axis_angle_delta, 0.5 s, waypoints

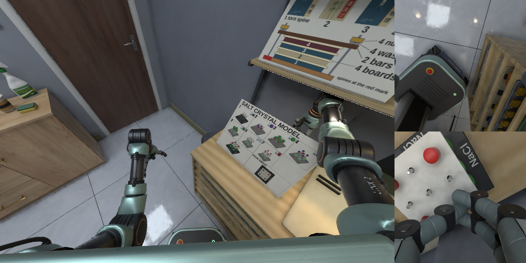R 579 -588 890, 0 0 -100, 99 14 0, 0, tips 0 -1 142, 12 0 144, -12 -1 144. L 473 214 805, 0 0 -100, 73 -68 0, 126, tips 0 75 145, 12 -74 147, -12 -74 147. Base. Camera 129 -3 1459, 66 -3 -75, -4 -100 0

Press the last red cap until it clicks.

right position: 0.1 0.0 0.2; rotation: 0.79 0.62 0.03 0.3; thumb: 0.0 0.7 -0.3; index: 0.0 -0.5 -0.3; middle: 0.0 -0.6 -0.3
left position: 0.1 -0.1 0.0; rotation: 0.83 0.56 0.05 0.1
base: 0.0 0.0 0.0
